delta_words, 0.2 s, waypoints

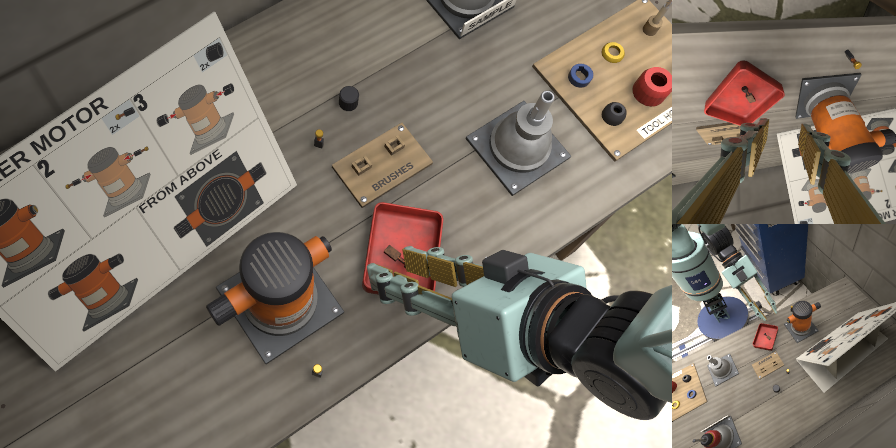R 118 923 283, -52 73 44, -82 -29 -49, 46. Base. Camera 1059, 4 94 35, 100 -4 0

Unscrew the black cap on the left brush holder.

R left 36 up 18 near 27 tipnear 3 cw 11 tipleft 11 B500500500
